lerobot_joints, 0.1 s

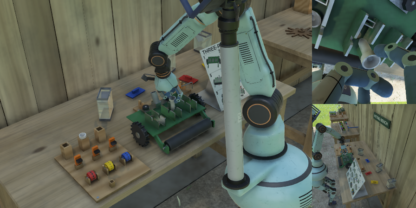R joints -24 8 121 -28 49 134, 365 84 158, 8 -28 -96, -2 -96 28, 34, tips 0 28 102, 20 13 147, -20 11 147. Torso joints 264. Base. Camera -697 1004 1054, 66 -52 -55, -64 -77 -4
{"j1.pos": -23.8, "j2.pos": 8.4, "j3.pos": 121.0, "j4.pos": -27.6, "j5.pos": 48.6, "j6.pos": 133.5, "grip.pos": 24, "thumb_x.pos": 0.0, "thumb_y.pos": 28.4, "thumb_z.pos": 102.4, "index_x.pos": 20.1, "index_y.pos": 13.4, "index_z.pos": 147.1, "middle_x.pos": -19.7, "middle_y.pos": 11.1, "middle_z.pos": 146.9, "t1.pos": 264.3, "forward.pos": 0.0, "left.pos": 0.0, "turn_left.pos": 0.0}

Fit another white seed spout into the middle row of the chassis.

{"j1.pos": -23.8, "j2.pos": 9.8, "j3.pos": 121.8, "j4.pos": -28.7, "j5.pos": 46.6, "j6.pos": 134.9, "grip.pos": 13, "thumb_x.pos": 0.0, "thumb_y.pos": 28.3, "thumb_z.pos": 102.8, "index_x.pos": 10.3, "index_y.pos": 11.9, "index_z.pos": 143.5, "middle_x.pos": -9.4, "middle_y.pos": 10.2, "middle_z.pos": 143.5, "t1.pos": 264.3, "forward.pos": 0.0, "left.pos": -0.2, "turn_left.pos": 0.0}
